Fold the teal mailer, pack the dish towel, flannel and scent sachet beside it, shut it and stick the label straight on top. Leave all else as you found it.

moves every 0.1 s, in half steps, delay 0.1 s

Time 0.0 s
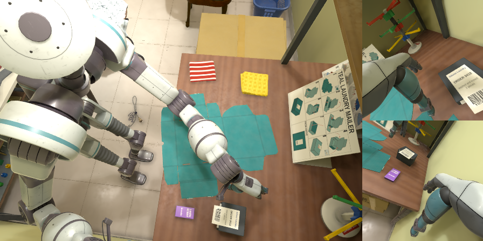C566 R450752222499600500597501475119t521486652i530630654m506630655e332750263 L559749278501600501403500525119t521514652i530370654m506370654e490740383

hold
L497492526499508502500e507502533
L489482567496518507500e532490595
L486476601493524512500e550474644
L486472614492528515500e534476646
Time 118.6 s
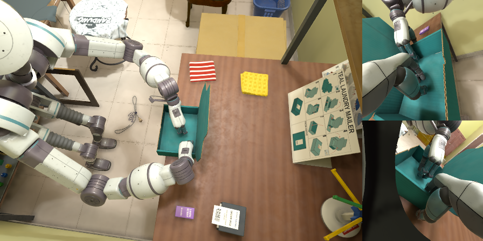C566 R498775326514599497509502600036t521529653i530585654m506585654e393761281 L487775366510599502462502592018t522459652i529420654m506421654e416752482

R507504519468500505500i500499500m500501500
R505504511480500503500m500502501
R505504503492500502500i500503501
R504506499i500503501m500502500
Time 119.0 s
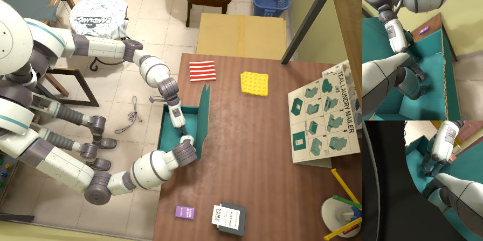C566 R498775328511597479509520598035t521529653i530583654m506585654e397757282 L487775366510599502462502592018t522459652i529420654m506421654e416752482

Ri500503501m500501500
Rt500502500m500497500
Rt500505500m500495500
Rm500495500
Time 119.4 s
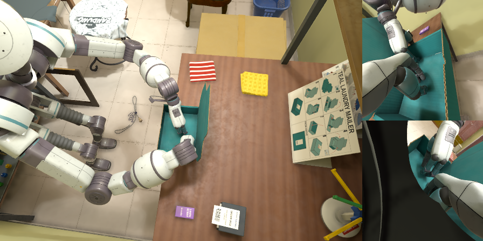C566 R499775328511597479509520598034t521530653i530583654m506585655e398757282 L487775366510599502462502592018t522459652i529420654m506421654e416752482

Rt500499500m500495500
Rt500499500m500498500
Rt501514497i500494499m500496498
Rt501516497i500493499m500496498
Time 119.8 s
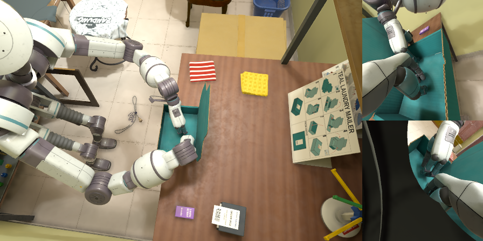C566 R499775328511597479509520598031t521530653i530583654m506581655e398757282 L487775366510599502462502592018t522459652i529420654m506421654e416752482

Ri500493498m500496498
R502508501t501514497i500493499m500496499
Rt501515496i500493498m500495498
Rt501516496i500492498
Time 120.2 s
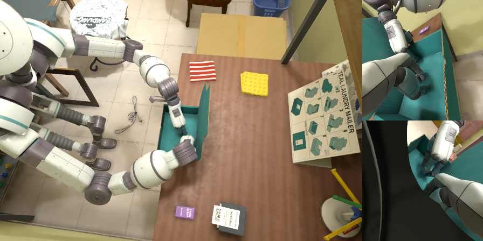C566 R498775327511597479509520598026t521534653i530580654m506580654e397757282 L487775366510599502462502592018t522460652i529420654m506421654e416752482

Rt502517496m500494499
R504510501t502518495i499491497m500494498
R504510499
Rt502520495i500490498
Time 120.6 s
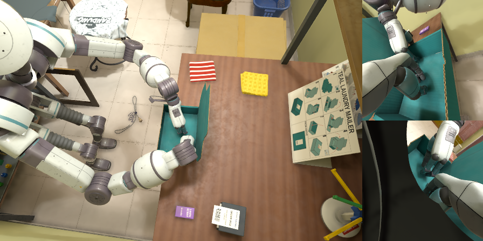C566 R498775327511597479509520598025t521534653i529580653m505579654e397757282 L487775366510599502462502592018t522459652i529420654m506421654e416752482

R503510495504500499500
R502510493510500499500t502522494i500489497m501493498
R502512491520500497500
R503512489530500496500t502522494i499487496m501491497
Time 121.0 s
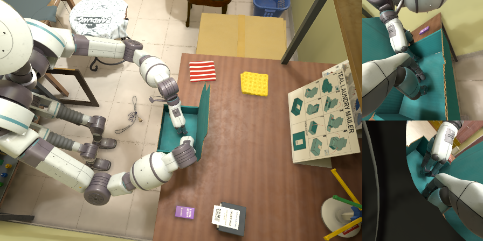C566 R498775327513598486509513599024t521536652i530581654m506580654e395759282 L487775366510599502462502592018t522459652i529420654m506421654e416752482

R503514487536500494500i500486496
R503514487538500494500t503521494i500484495m500490496
R501516489537500492500
R502516491533500493500i499483494m500489495
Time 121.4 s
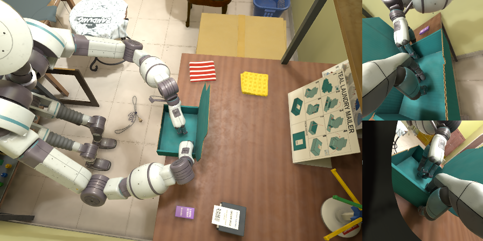C566 R498775325517598510509488599016t520543650i530580654m506580655e389764281 L487775366510599502462502592018t522460652i529420654m506421654e416752482

R503514495522500496500
Rt505515496i499483494m501488495
hold
hold
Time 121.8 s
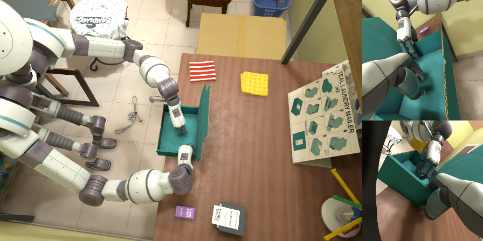C566 R498776324519597518509480598006t520548649i529573653m506574653e387766281 L487775366510599502462502592018t522460652i529421654m506421654e416752482

Rt505517495i500485494m500490496
Rt505518494i500485494
hold
R504512507501500498500t505515495i499489496m500493497
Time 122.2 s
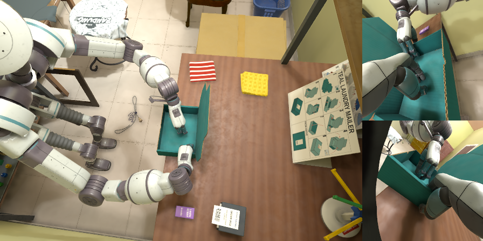C566 R498776324519596518509480598004t520548649i530571652m506573653e387766281 L487775366510599502462502592018t522460652i529421654m506421654e416752482

R501510510494502487500t504510497i499492497m500494497
R497508511487502475500t504506499i500494498m500495498
R497508511483502467500t504504500i500495498m501496498
R496506509482504465500t503503500i500497499m501497499
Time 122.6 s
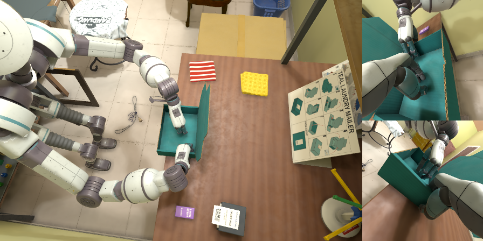C566 R498776324533594510508487599005t521546650i529571652m506572653e382769279 L487775366510599502462502592018t522460652i529421654m506421654e416752482

R496506507482504465500t503503499i500498499m500499499
R496504507482504465500t502506499i500497499m500497499
R495502505484502463500i500498500
R495502504486502462500t502505499m500498500e444534501
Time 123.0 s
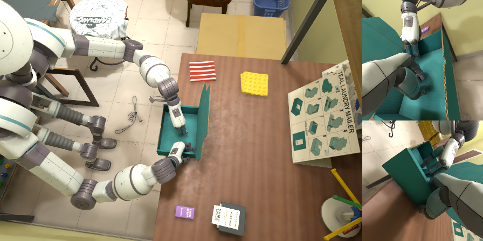C566 R498775324555584497509498600006t522544652i529570652m506571653e372775277 L487775366510599502462502592018t522460652i529420654m506421654e416752482

R495500504489500461500t501506499m500498500
R496500501491500461500i500497499
R496498499491498461500
R496498499490498463500t500507498m500497499
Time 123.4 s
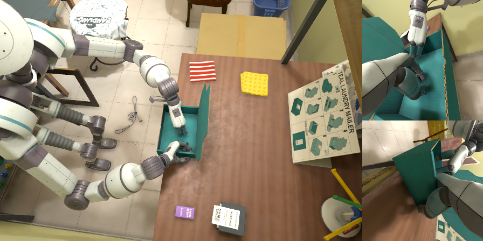C566 R497775324575566491509503600006t523545652i530571652m506571654e360781277 L487775366510599502462502592018t522460652i529420654m506421654e416752482

R498504501495500474500t499506498i500496499
R498518501t497506498
R498526501501498489500
R498532501500498485500t498508497i500497499m500498499
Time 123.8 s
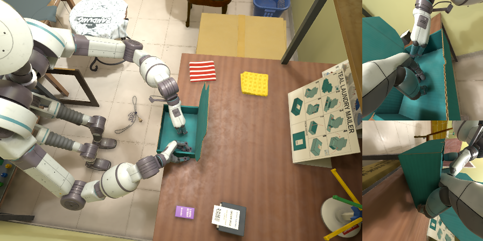C566 R497774324578562490509504599006t524545652i530571653m506571654e358782277 L487775366510599502462502592018t522460652i529420654m506421654e416752482

R498536501t499508498
R498540501499498482500
hold
hold
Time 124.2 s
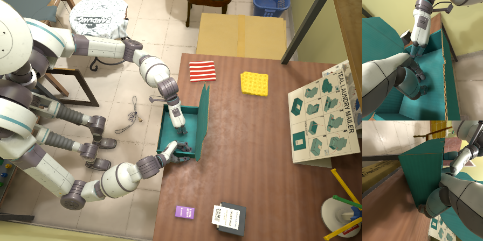C566 R497775324577562489511503599005t522546652i530571653m506571654e358782277 L487775366510599502462502592018t522459652i529420654m506421654e416752482

hold
Rt500505498i500498499
Rt500501500i500499500m500499500
Rt500499500i500501500m500501500
hold
R501538502t500499500i500501500m500501500
Ri500501500m500501500
Rt501497500i500503500m500504500
Rt500491500i500508501m500509500
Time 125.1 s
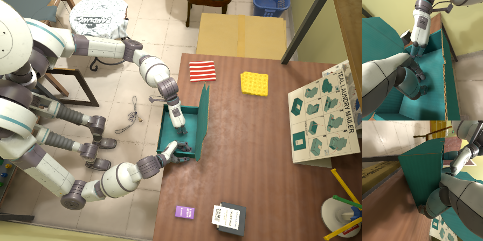C566 R497775324577563489511503599010t522544652i530574653m506573654e358782277 L487775366510599502462502592018t522459652i529420654m506421654e416752482

Rt500488500i500513501m500512500
Rt499486501i500515501m500512501
Rt500487501i500514501m500512501
Ri500508500
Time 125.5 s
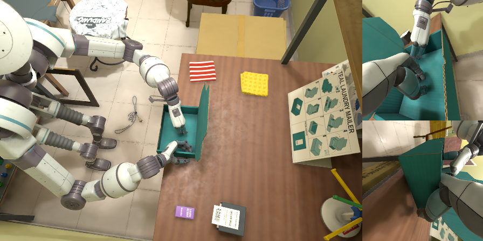C566 R497775324577563490511503599038t521530653i530589654m506587654e358782277 L487775366510599502462502592018t522459652i529420654m506421654e416752482

Ri500503500m500504500
Rt500498500i500499500
hold
hold
hold
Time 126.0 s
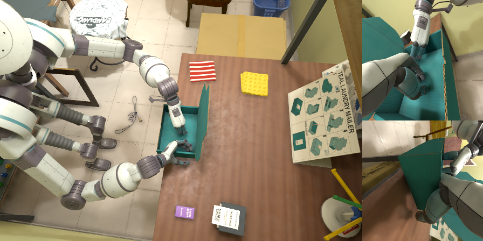C566 R497775324577563490511503599050t521523653i530593655m505593655e358782277 L487775366510599502462502592018t522459652i529420654m506421654e416752482

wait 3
R501530502
R501506504496494478500e464516506
R502478506493494481500
R502444506495496489500
R503416503497500505500e547472491 Lt500501500
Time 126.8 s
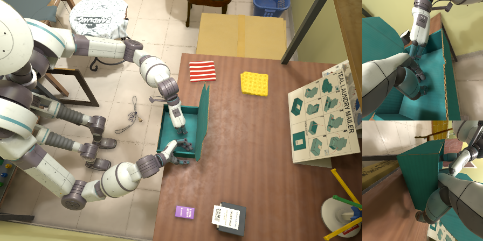C566 R497769325579561489509506599050t522523653i530593655m505593655e359781277 L487775366510599502462502592019t522460652i529421654m506421654e416751482

R507402502500502521500e583454492
R509406502502502529500e593444493
R508440500501500520500 Lt500499500i500503500
Lt500498500
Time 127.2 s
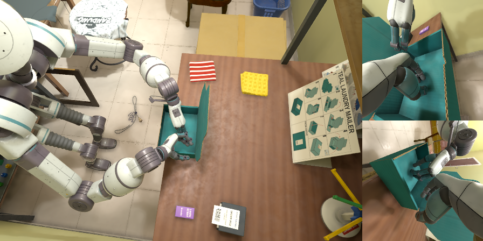C566 R497752325569572489509507599050t521523653i530593655m505593655e375771275 L487775366510599502462502592019t522460652i529421654m506421654e416751482

Li500504500m500501500
hold
R502502499 L504524507t500499500i501503499
R499500496502500499500 L518504512t500501501i501501500m500499501
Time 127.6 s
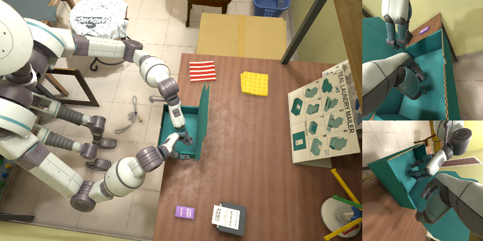C566 R497752325568572489509507599050t522523653i530593655m505593655e376771275 L487775366510599502462502592017t522459652i530421654m506422654e416752482

R496498493 L535484515504502501500t500503501
R493494489504498501500 L554482508e529470486
R488488487506496500500 L562488498t499504501i500498501m500498500
R486488485506496500500 L566498492
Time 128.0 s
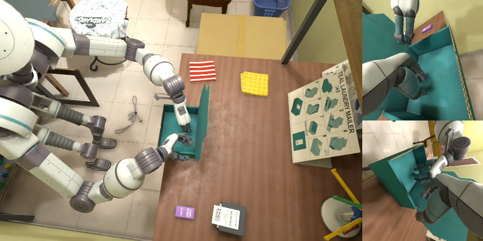C566 R496750323569572492507504600050t522523653i530593655m505593655e374771274 L497773368509600503463500593020t522462653i530422654m506421655e421747480

R488490485506496498500 L568500490
R488488485506496498500 L568502492t500501500
R486488485506496498500 L568502492
R486488485506496500500 L569502494
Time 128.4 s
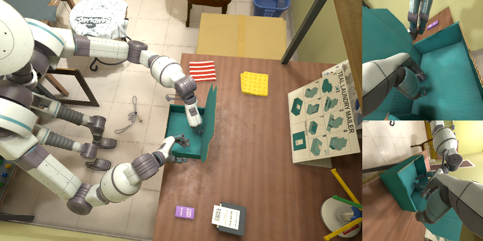C566 R493747320570572497505500600050t522523653i530593655m505593655e372771271 L511773366509600504463500593024t521464653i530420655m506420654e426744472

R486490487506496500500 L568500492
R488490485506496498500 L569502494
R488488485504496499500 L568502492
R486488485504496501500 L568500492
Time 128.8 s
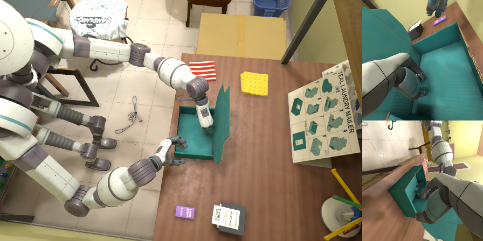C566 R490745318570571502502496600050t522523653i530593655m505593655e370771269 L525773364509600504463500593024t521464653i530420655m506420654e432740462

R486488485506496500500 L568500492
R488490485506496498500 L566502492
R485488483506496498500 L556492493
R480482479508494500500 L512458499
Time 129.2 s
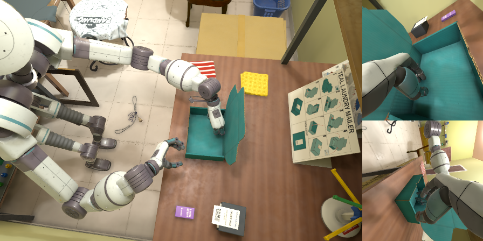C566 R487742315570571507499492600050t522523653i530593655m505593655e368771267 L538772363509600504463500593024t521464653i530420655m506420654e437734452

R474476474510494499500 L470418504e504478536
R475478478510494499500 L447398510e500476554
R481482482508496498500e491504498 L445398517500496500500
R490490486506496498500 L447418542501488502500
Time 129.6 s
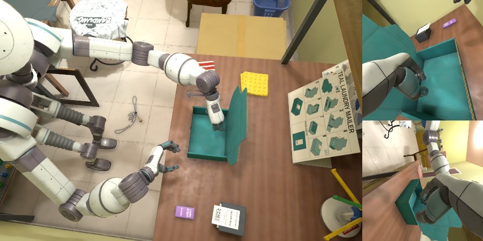C566 R482737310571569514495485599050t522523653i530593655m505593655e365771265 L530754365510599504462500592024t521464653i530420655m506419654e437729460

R493494491 L453446569499478502500
R496496495 L458476597497468503500
R496496499501500502500 L464494610497462503500
R498498499 L465504615497462505500
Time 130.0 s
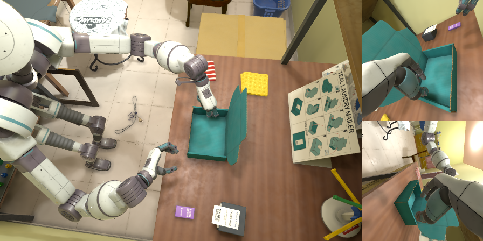C566 R482736309571569516494483598050t522523653i530593655m505593655e364771265 L523746379509600504447501585024t521464653i530420655m506419654e433730473

R499498498502498499500 L469504612497462503500
R499500496 L469506612497460503500
R498500499 L469504612499460502500
R498498499 L469504612499462502500e442496584
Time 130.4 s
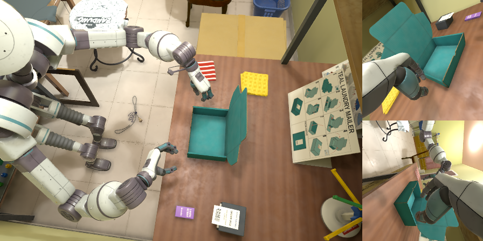C566 R481736309570569518493482598050t522523653i530593655m505593655e364771264 L515747405506600503423503563024t521464653i530420655m506419654e418735498

R498498499 L470504610499462502500e442490582
L471506612497462503500
R499500498 L469504612497460503500
R499498496 L469504612499460502500
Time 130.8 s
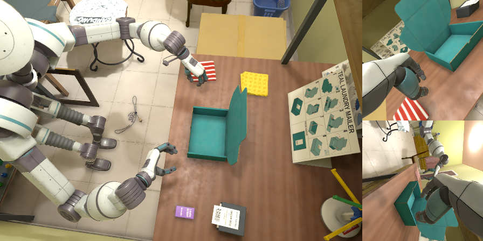C566 R481736308570569518493482598050t522523653i530593655m505593655e364771264 L508748429504600502408503540024t521464653i530420655m506419654e405733514

R497498497502500499500 L468504610499462502500
L470504610499462502500
R498500499 L471504612499462502500
R498498499500498500500 L471504612499462502500e435464559
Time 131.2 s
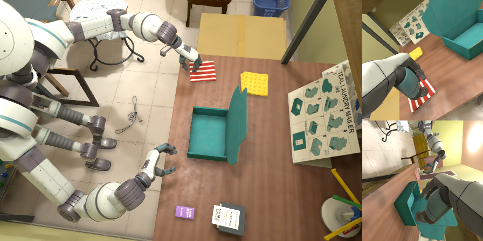C566 R480735308571568518492481598050t522523653i530593655m505593655e363771264 L503749449503600501401503516024t521464653i530420655m506419654e394730524

R498498499 L472504603499464502500
L482500563499478502500
hold
hold
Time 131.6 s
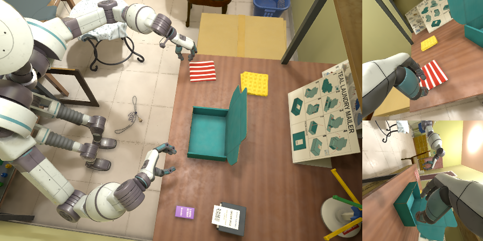C566 R480735308570568519492481598050t522523653i530593655m505593655e363771264 L498749466502600500400502496024t521464653i530420655m506419654e382724535

L501502498
hold
hold
R498498501
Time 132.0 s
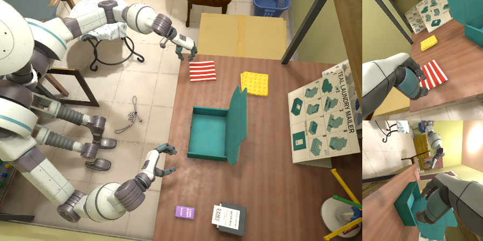C566 R480735308570568519492481598050t522523653i530593655m505593655e363771264 L498749465501600500400501496024t521464653i530420655m506419654e383724535

R496496501 L500500500
hold
hold
hold
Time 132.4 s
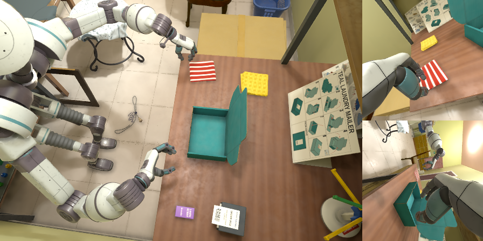C566 R479734308570568519492481598050t522523653i530593655m505593655e363771264 L498749466501600500400501496024t521464653i530420655m506419654e383724535

B504500500
B517500500
B533500500
R510508497501500502500 B546500500
B550500500
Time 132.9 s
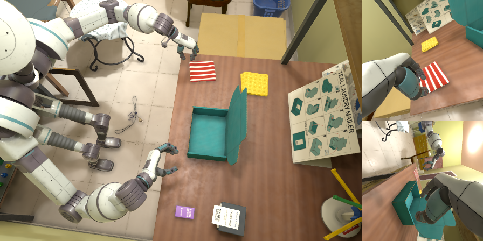C566 R487733307571568519492482598050t522523653i530593655m505593655e374771262 L505748465502600500400502496024t521464653i530420655m506419654e394724533

B545500500
R496496501 B532500500
B514500500
hold
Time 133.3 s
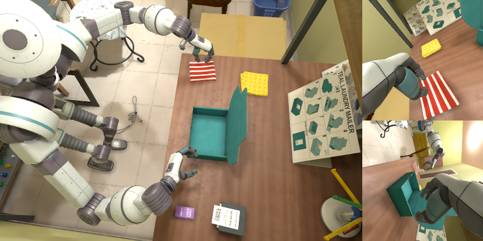C566 R505735305570569519492481598050t522523653i530593655m505593655e388770261 L523750462501600500400501496024t521464653i530420655m506419654e407724532

hold
hold
hold
hold
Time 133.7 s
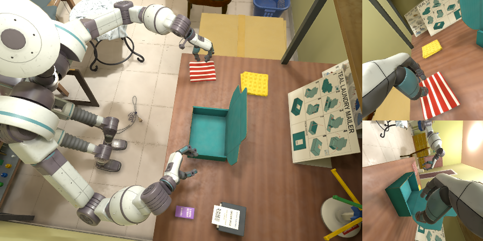C566 R503734305570568519492481598050t522523653i530593655m505593655e388770261 L522749463502600500400502496024t521464653i530420655m506419654e407724532

hold
hold
hold
hold
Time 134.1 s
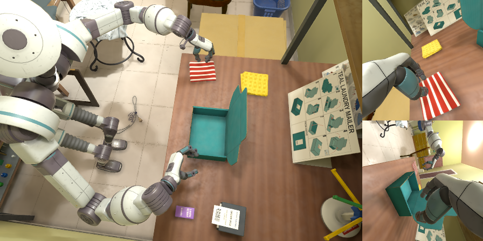C566 R504734305570569519492481598050t522523653i530593655m505593655e388770261 L522749462501600500400501496024t521464653i530420655m506419654e407724532

hold
Lt500503500i500495500m500499500
Lt500521503i500474500m500486501
Lt498544499i500446491m500458497
